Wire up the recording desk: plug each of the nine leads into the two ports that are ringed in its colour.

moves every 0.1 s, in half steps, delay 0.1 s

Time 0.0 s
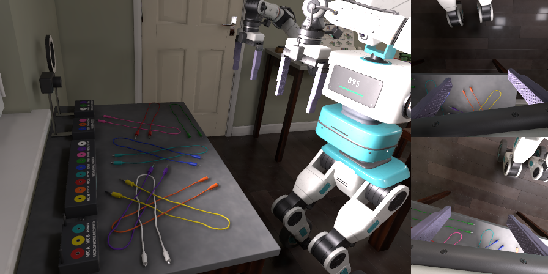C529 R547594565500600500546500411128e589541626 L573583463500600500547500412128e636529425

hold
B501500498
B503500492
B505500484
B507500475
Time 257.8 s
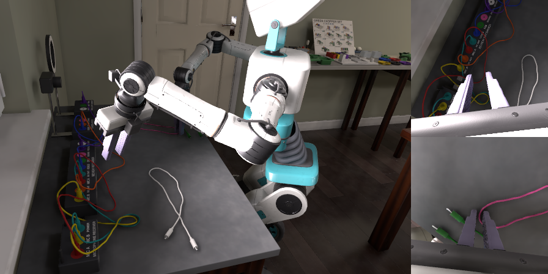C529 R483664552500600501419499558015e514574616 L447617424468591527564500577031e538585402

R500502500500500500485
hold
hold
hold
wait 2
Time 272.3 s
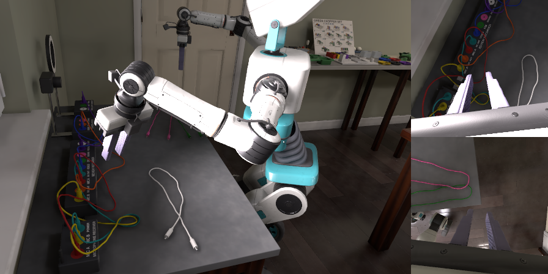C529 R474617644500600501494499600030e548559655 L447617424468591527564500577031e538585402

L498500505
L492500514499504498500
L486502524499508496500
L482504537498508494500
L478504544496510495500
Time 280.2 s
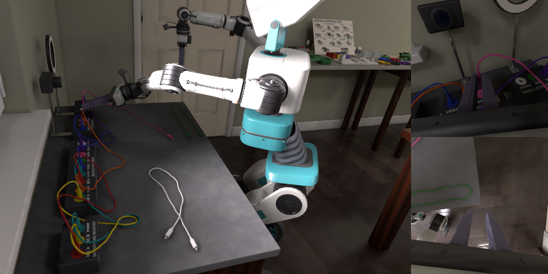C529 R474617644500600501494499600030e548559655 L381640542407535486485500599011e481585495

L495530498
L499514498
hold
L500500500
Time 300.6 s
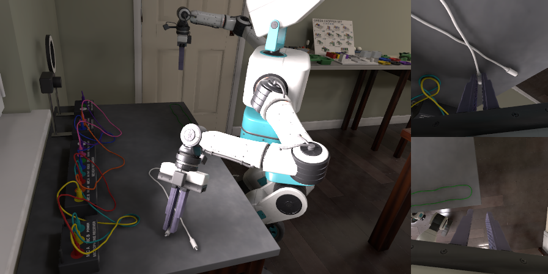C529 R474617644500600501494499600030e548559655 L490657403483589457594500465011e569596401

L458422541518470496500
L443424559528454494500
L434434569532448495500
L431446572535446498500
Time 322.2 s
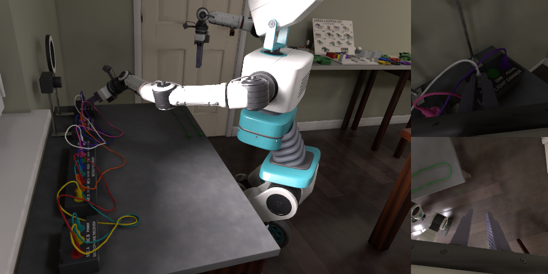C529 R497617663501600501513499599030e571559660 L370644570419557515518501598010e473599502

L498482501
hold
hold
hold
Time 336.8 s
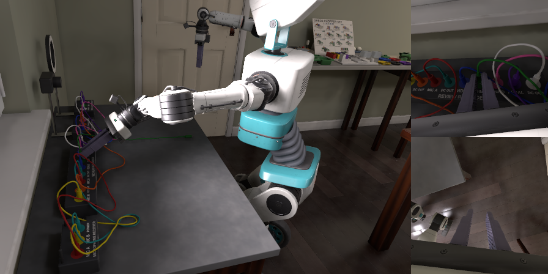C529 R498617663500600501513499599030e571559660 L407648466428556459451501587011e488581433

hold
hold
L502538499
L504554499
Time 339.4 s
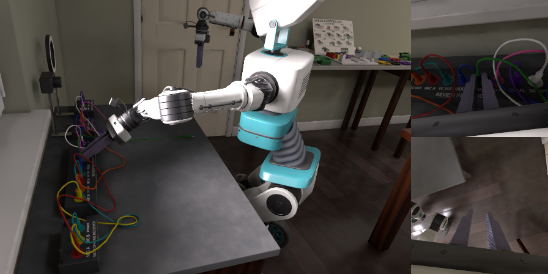C529 R498617662500600501513499599030e571559659 L407650466429557459451501587011e488582433

L499506503502502499510
hold
hold
hold
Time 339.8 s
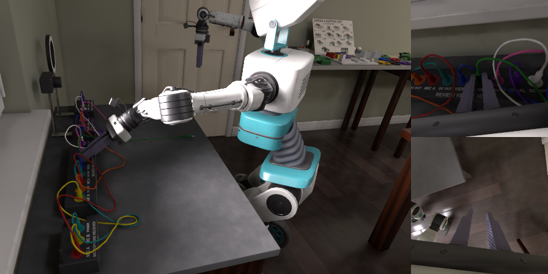C529 R498617662500600501513499599030e571559659 L407651466429557460451501587021e488582433

hold
hold
R501500491499500498500 L508496504
R506500476500502494500 L519484510500500496500
R513502455498504490500 L532464518502500495500
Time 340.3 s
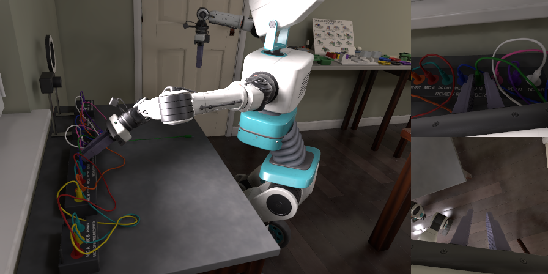C529 R498617660503600501513499599030e571559659 L408649468429558460452501587021e488581433

R517504436497506486500 L545448524504502492500
R520506416497508480500 L549430533506514487500
R527510399497510474500 L545414541508534480500
R529512389493512470500 L535412543507550478509
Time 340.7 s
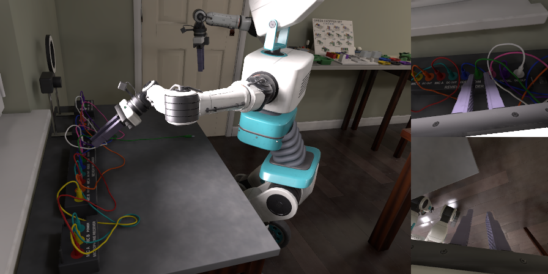C529 R503619642517598498519499598030e565557656 L418634475431566472463501593021e495579426

R529514389493512470500e450496469 L521424539504558477500
R528518390491512471500e450500469 L507438536502562478500
R528522390491512471500e450508469 L498448530501564478500
R528528392490512472500e450516469 L493454528499564479500
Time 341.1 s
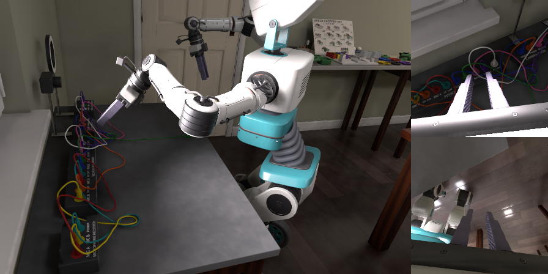C529 R509622617538592491528498596030e554558649 L421619483438578504509501600030e504580418

R529534393490510474500 L489462528495564481500
R525540406492508477500 L486470526493564481500
R519544425492508484500 L486478524492566484500
R511544449494506489500 L485490523491562486500
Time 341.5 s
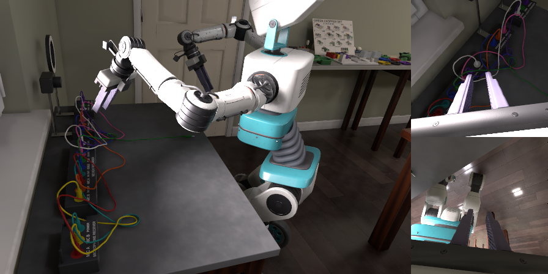C529 R515631597553583482534498594030e545563643 L418612488458587527555501583030e500576422

R507538474 L485504518490552489500e468470533
R503526490 L488520513491538493500
L492530507495520498500
R498502501 L496528501498508501500
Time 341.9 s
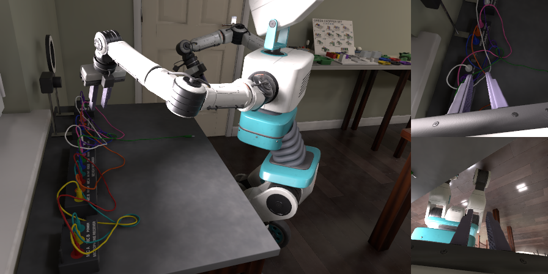C529 R516637593554582481535499594030e543567642 L415615491472591532577501564030e494572428

L498514501
R500500500
hold
hold
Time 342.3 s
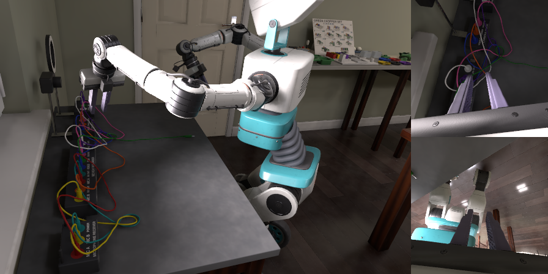C529 R516637593554582481535499594030e543567642 L415617492472590532578501563030e494573428

B500500503
B500500513
B500500526
R499500498 L500500496 B500500540
B500500551
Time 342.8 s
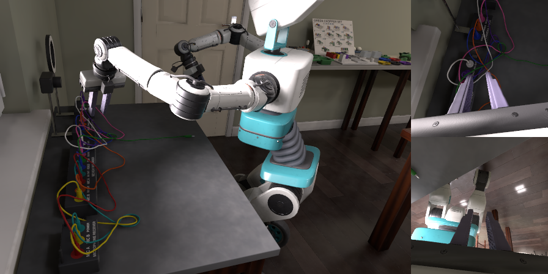C529 R513637589555582484530499595030e535567639 L418617482470590531574501567030e502573421

R499500498 L501500497 B500500560
B500500567
L501500497 B500500571
B500500572
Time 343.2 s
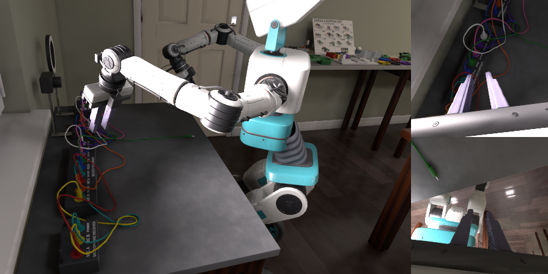C529 R503637574557582495511499599030e514567627 L431617451465590525560501580030e526573407

L500500500 B500500571
R500500500 B500500567
B500500560
B500500551
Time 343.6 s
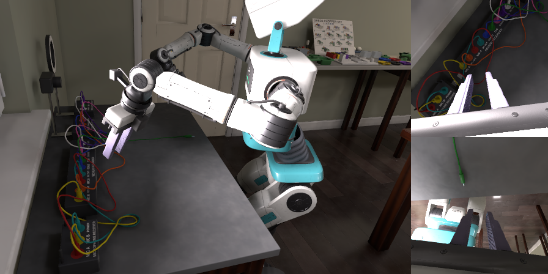C529 R496637556557582507489499599030e496567610 L452617420461590517541501591030e554573397

L499500503 B500500540
B500500527
B500500514
R501500502 L497500503
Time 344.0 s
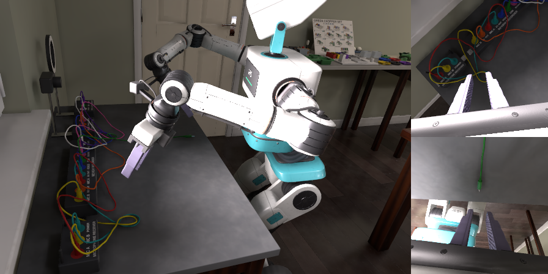C529 R494637546556582514478499598030e490567602 L465617406459590512531501595030e566573395

hold
hold
hold
R500504500
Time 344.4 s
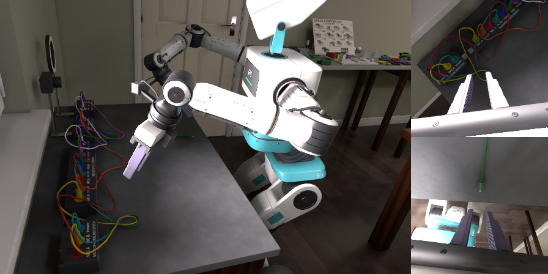C529 R494637546556582513478499598030e490567602 L464617406459590512531501595030e565573395

R499520498
R499540496
R498554494
R500558494
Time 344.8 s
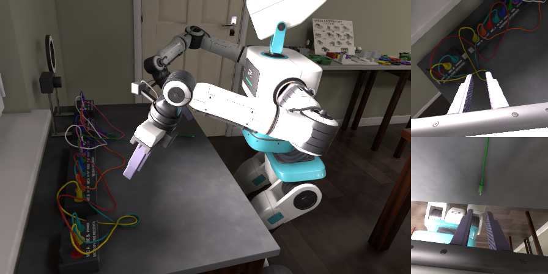C529 R494643545556582514478499598030e489571601 L465617406459590512531501595030e565573395

R500560494500498500500
R499560496
R499556498
R500548500
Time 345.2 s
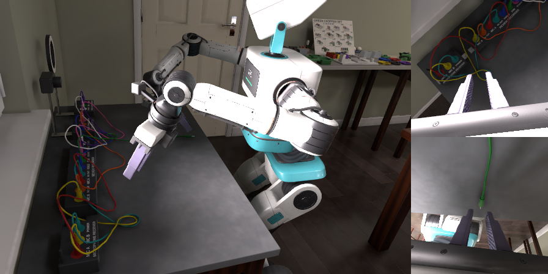C529 R493656544556582514477499597030e487578598 L465617406459590512531501595030e565573395

R500534500
R500522500
R500510500
hold
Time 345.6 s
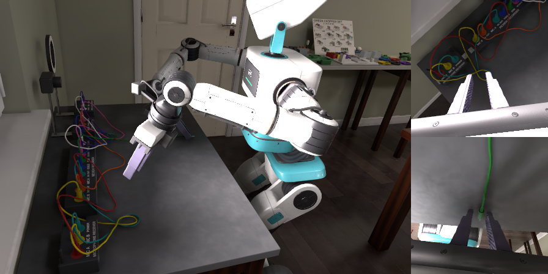C529 R494663544556582514477499597030e487581597 L465617406459590512531501595030e565573395

R500502500500500500470
hold
hold
hold
hold
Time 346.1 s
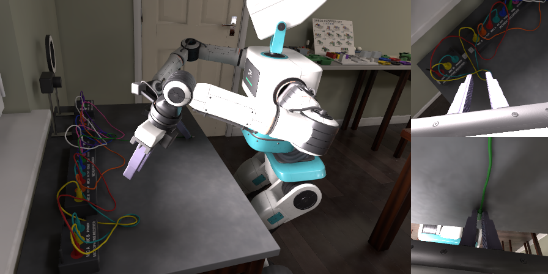C529 R494663544556582514477499597011e487581597 L465617406459590512531501595030e565573395

R499502503
R499502503501500502500
hold
hold
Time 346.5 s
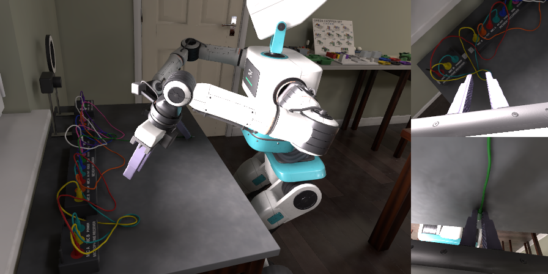C529 R493663544556582514477499597011e487581598 L465617406459590512531501595030e565573395

R499484503
R497464503
R489440504499500503500
R473428508498500507500
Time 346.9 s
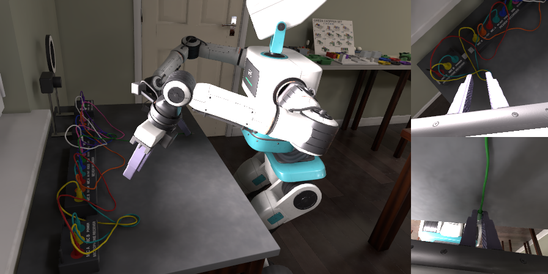C529 R492655545554583514477499597011e488577599 L465617406459590512531501595030e565573395

R446422516495500517500e511442517
R422422525494498525500
R404430529493498534500
R394442531491496540500
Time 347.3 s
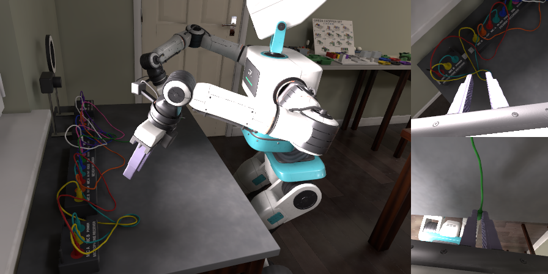C529 R476639549538592510477499597011e491564605 L465617406459590512531501595030e565573395

R387452533490496542500
R383458537489498545500
R381464535489498545500
R379468536489496547500
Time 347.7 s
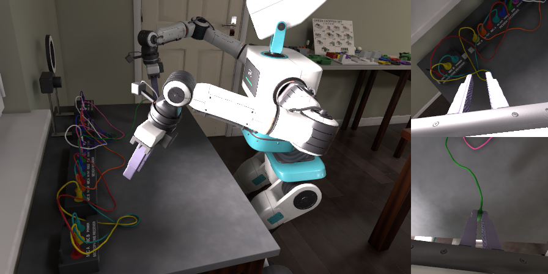C529 R450629557506600502475499597011e495559613 L465617406459590512531501595030e565573395

R377472537488496547500e519492540
R375476537486496548500e518500542
R373482538486498550500e513512542
R375486536486498548500e512518538
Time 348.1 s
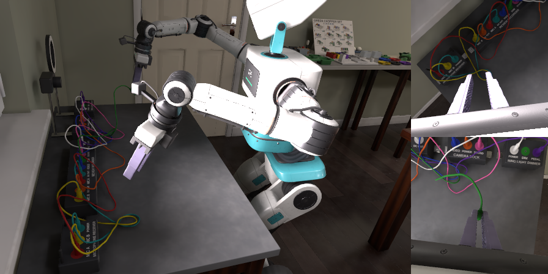C529 R423623566471595492472499596011e498559621 L465617406459590512531501595030e565573395

R375492536486496548500
R375496537486496548500
R376500535485498546500
R378508534484498544500
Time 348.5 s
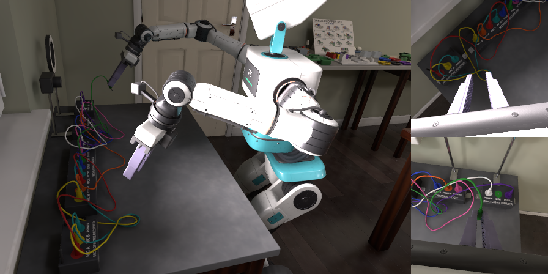C529 R395622574440578482470500595011e498566627 L465617406459590512531501595030e565573395

R380520534485496542500
R390534532487498539500
R425558521492500524500
R461578510496500512500
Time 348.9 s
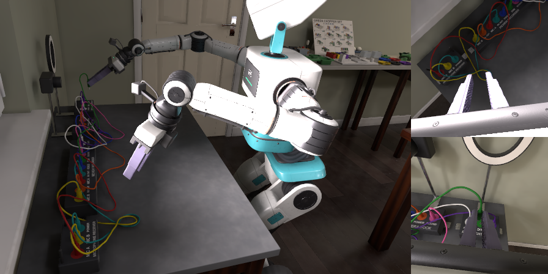C529 R373629580423559474468500595011e494580624 L464617406459590512531501595030e565573395

R484582504 L500500500
R496576500
R493548494
R486522492
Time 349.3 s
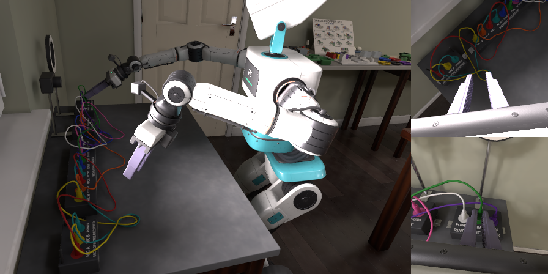C529 R370644581422557474468500595011e493589621 L464617406459590512531501595030e565573395

R485506493
R488504496
R492502496
hold
